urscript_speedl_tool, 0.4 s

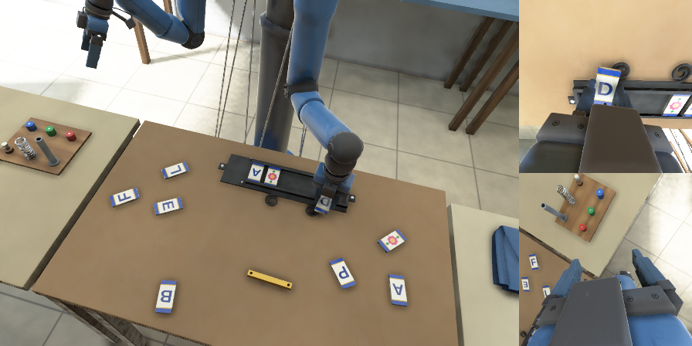R -469 628 890, -39 88 -27, -43 8 90, 94. L 232 802 517, 1 100 0, -91 1 42, 36. Base. Camera 843, 5 80 60, 100 -6 0

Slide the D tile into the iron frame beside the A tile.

speedl(in_tool([0.000, 0.000, 0.000, 0.00, 0.00, 0.00]), a=5) # right
rq_move(0) # right
speedl(in_tool([-0.013, 0.278, -0.001, 0.01, -0.01, -0.17]), a=5) # left
rq_move(185) # left
set_base([0.000, 0.000, 0.000])
